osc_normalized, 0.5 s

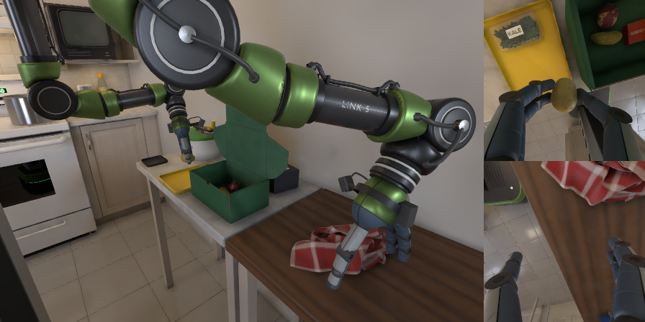R 569 -399 125, 0 0 -100, 100 0 0, 126, tips 0 -75 146, 12 74 147, -12 74 147. L 425 241 125, 11 -1 -99, -16 -99 0, 29, tips 0 24 145, 12 -22 146, -12 -23 146. Base. Camera 250 -603 436, 39 85 -36, 91 -42 -2

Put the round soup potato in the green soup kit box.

[0.000, 0.000, 0.000, 0.000, 0.000, 0.000, -1.00, 0.000, 0.000, 0.000, 0.000, 0.000, 0.000, 0.000, 0.000, 0.000, 0.241, -0.482, -0.035, 0.053, 0.047, 0.509, 0.76, 0.000, 0.000, 0.000, 0.000, 0.000, 0.000, 0.000, 0.000, 0.000, 0.000, 0.000, 0.000]
